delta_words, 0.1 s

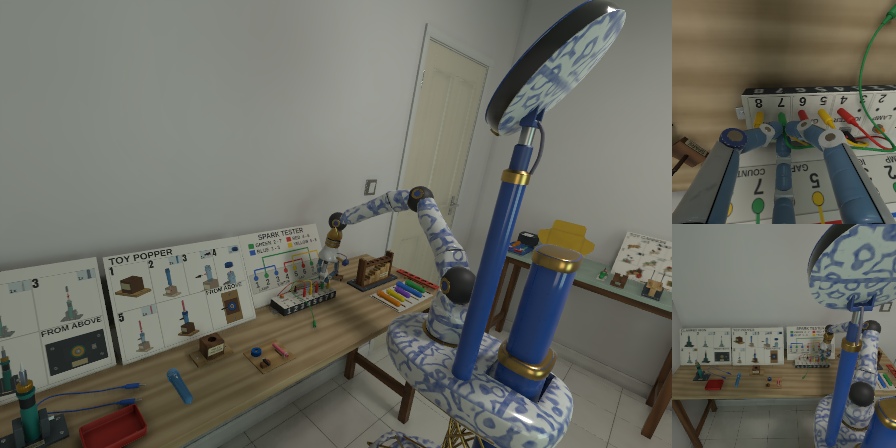R 27 625 1290, -11 99 -2, -96 -11 -25, 6, tips 0 -11 146, 9 5 147, -10 5 146. Base. Camera 711, 4 29 96, 99 -13 0

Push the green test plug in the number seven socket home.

R down 1 close 6t500502499i497498498m503499498
